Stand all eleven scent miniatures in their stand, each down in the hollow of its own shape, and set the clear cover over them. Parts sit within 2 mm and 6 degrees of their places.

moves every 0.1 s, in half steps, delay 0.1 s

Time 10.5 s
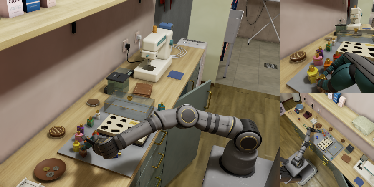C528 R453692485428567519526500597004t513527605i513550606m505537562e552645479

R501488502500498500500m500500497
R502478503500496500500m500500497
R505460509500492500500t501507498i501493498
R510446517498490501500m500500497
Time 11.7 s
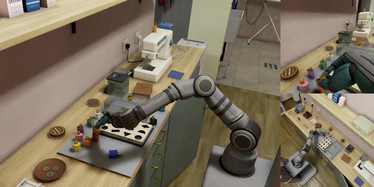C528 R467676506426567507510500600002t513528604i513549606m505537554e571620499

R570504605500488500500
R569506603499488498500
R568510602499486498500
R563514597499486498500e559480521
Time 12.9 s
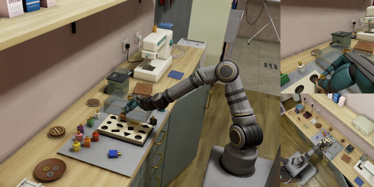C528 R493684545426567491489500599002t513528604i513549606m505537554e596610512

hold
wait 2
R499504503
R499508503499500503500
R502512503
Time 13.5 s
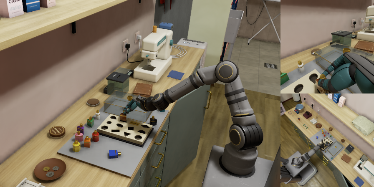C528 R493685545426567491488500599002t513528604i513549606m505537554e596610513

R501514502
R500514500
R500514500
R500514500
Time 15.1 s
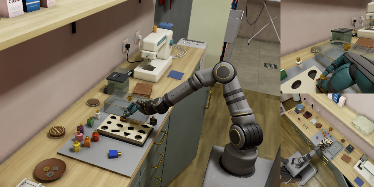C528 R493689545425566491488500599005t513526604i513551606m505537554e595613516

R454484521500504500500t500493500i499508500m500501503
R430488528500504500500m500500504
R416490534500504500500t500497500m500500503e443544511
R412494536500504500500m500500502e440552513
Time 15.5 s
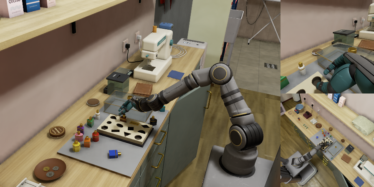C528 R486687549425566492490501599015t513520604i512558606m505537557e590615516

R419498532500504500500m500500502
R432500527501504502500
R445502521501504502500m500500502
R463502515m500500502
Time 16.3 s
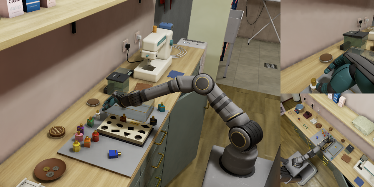C528 R466687556425566494493500600016t513520604i512560606m505537561e576629518

hold
R488508500
R477518500
R467524499
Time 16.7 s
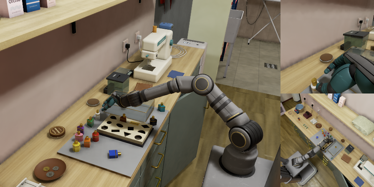C528 R465687556425565495493500600016t513520604i512560606m506537562e575629518

R467526499
R474520499
R483514499
hold
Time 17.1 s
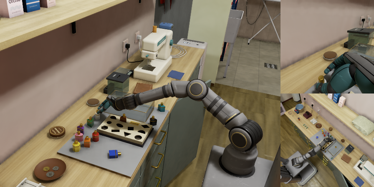C528 R459692556425566494493500600016t513520604i512560606m506537562e571635517

hold
hold
Rt500503500i500496500
Rt500505500i500493500
Rt500505500
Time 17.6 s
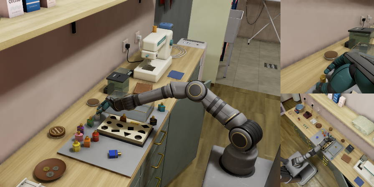C528 R459692556425565495493500600014t513521604i512558606m506537562e570637517

Rt500504500i501493500
Rt500504500i501493500
Rt500504500i501493500
Rt500504500i501493499
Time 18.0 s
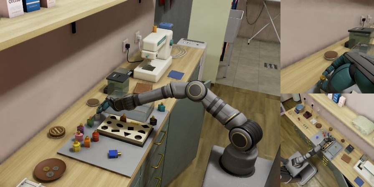C528 R459692556425565495493500600005t513526605i513550606m506537562e570637517

Rt500502499i501496498
Rt500507498i501492497m500500498
Rm500500497
Rt501508498
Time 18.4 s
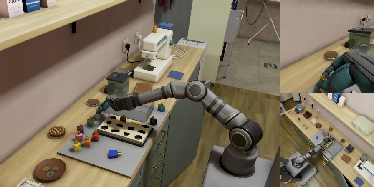C528 R459692556425565495493500600004t513526605i513547605m506537561e570637517

R500490500502502499500m500500497
R502480499
R509466492500504500500
R519460481500506500500m500500497
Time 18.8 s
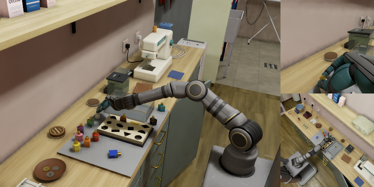C528 R459690556425566496494500600003t513526605i513547606m506537558e570636516

R537462464500508500500
R553472448500508500500
R560482441500508500500
R557492443500506500500
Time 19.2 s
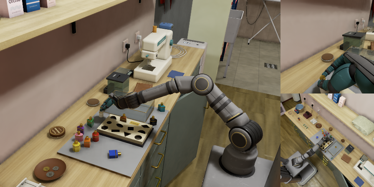C528 R465684549424565499499500600003t513526605i513547606m506537555e574627514

R548498452499506498500
R537502461e520472490
R526504473499504498500e513484495
R516504484
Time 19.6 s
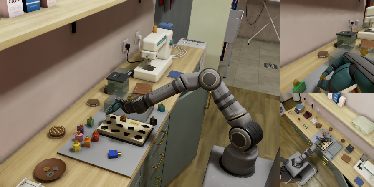C528 R473684541425566501502500600003t513526605i513547606m506537555e579619511

R509502492500502500500
hold
hold
hold
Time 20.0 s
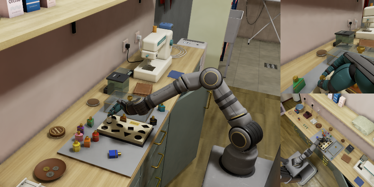C528 R475684539425566502503500600003t513526605i513547606m506537555e580618510

hold
R499502503498496501500
R499506503496494500500
R500510504
R501512502
R501514502
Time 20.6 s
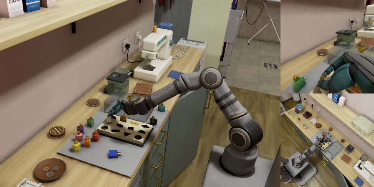C528 R475685540425566499500502600003t513526605i513547606m506537555e580618511

R500514500
R500514500
R500512500
R500512500
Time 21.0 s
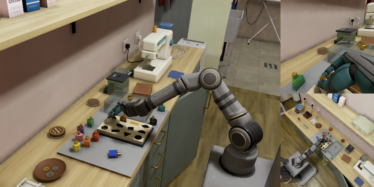C528 R475688540425566499500502600003t513526605i513547606m506537555e580619512

hold
R501504502
hold
hold
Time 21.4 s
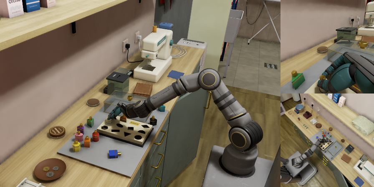C528 R475689540425566499500502600003t513526605i513547606m506537555e579620512

Rt501507498i501494498m500500499
R500498500t500503499i500497499
Rt500499500i500501500m500500501
Rt500499500i500501500m500500501
R497492502500498500500t500498500i500502500
R492486502500494500500t500498500i500502500
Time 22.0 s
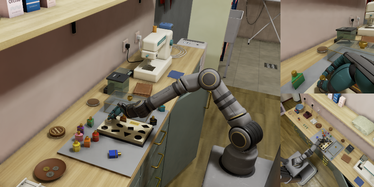C528 R475689539425566499500502600006t513525605i513549606m506537556e579620512

R477482504502490499500t500496500i499504500
R464482505502488499500t500493500i499510500m500499502
R448488506502486499500t500496500m500499503
R439492506502484499500m500499503
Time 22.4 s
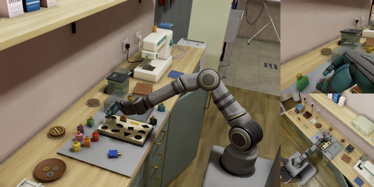C528 R471687540425566495494501600014t513520605i513556606m506537557e578620512

R442496504502484499500i500502500m500499503
R452498505502486499500m500500502
R467500503m500500502
R479502503500494500500
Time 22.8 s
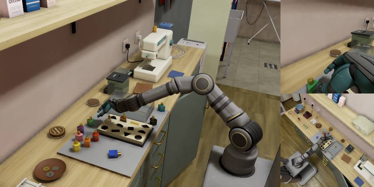C528 R461686541427567489486500599016t513519605i513559606m506536560e574626513

Rm500500502
hold
R500500500m499501501
hold
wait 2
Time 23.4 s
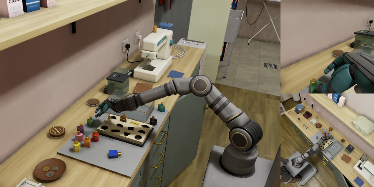C528 R459687541427567488484500599016t513519605i513559606m505536562e572628513

R490508499
R477518497
R469526495
R469526495
R475520497
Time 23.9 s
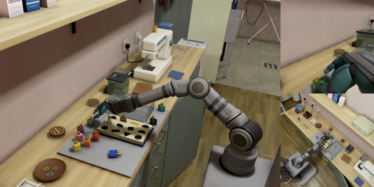C528 R456689540427567488484500599016t513519605i513559606m505536562e569632513

R483514499
hold
R497502499
hold
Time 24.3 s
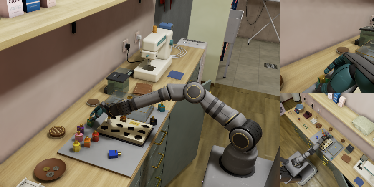C528 R452692540427567488484500599016t513519605i513559606m505536562e566636512

hold
hold
Rt500503500i500495500
Rt500505500i500493500
Rt500505500i500493500
